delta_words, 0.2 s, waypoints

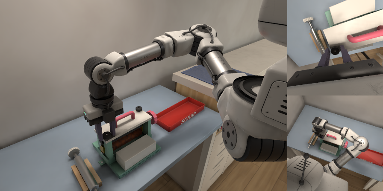R -121 404 445, -1 100 -1, 80 1 59, 34. Base. Camera 555, 0 50 87, 100 0 0

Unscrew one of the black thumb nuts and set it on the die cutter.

R near 1 cw 48 close 34 B499500500
